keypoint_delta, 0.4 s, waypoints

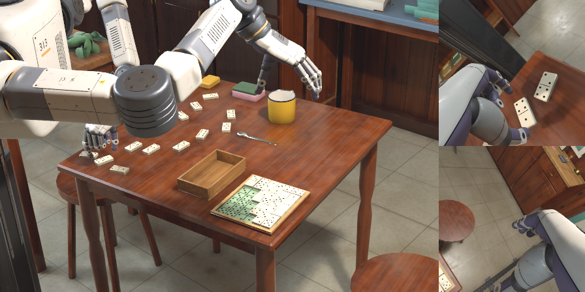R 112 609 1302, 0 100 0, 99 0 -13, 96, tips 15 -12 123, 21 106 124, 4 106 125, -13 107 122, -28 104 102. L -378 944 1668, -1 100 -1, 82 2 57, 38, tips 15 -10 124, 15 -83 125, 7 -43 74, -10 -40 66, -21 -40 59. Base. Camera 983, -2 49 87, 100 5 0

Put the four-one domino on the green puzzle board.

R500500500 L500524500495500496504500502t500494500i500505500m500500500r500500500l500500500 B500500500
